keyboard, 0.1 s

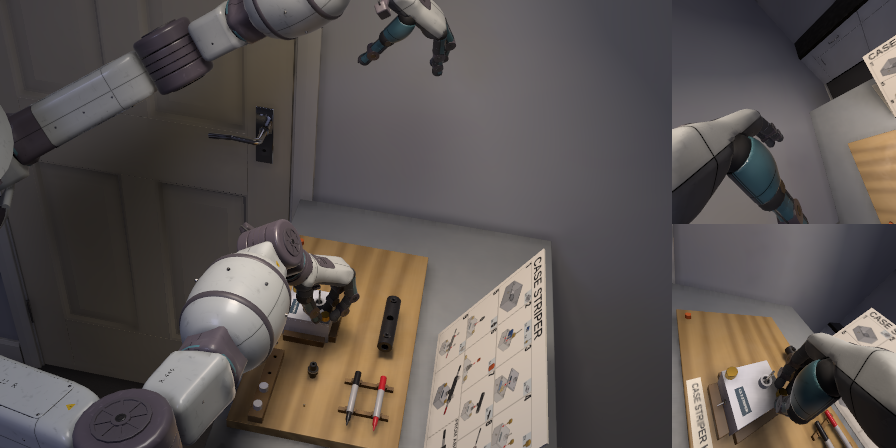R 46 1062 1054, 3 100 3, 88 -4 47, 10, tips 21 42 153, 34 72 154, 9 73 154. L 166 680 1332, -21 93 30, -97 -16 -21, 119, tips 21 14 152, 30 -130 154, 6 -130 154. Base. Camera 1157, 4 63 78, 100 -6 0

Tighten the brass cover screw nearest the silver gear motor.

R> e10 x10 thumb 0 2 0 index -1 -2 -1 middle 0 -1 0
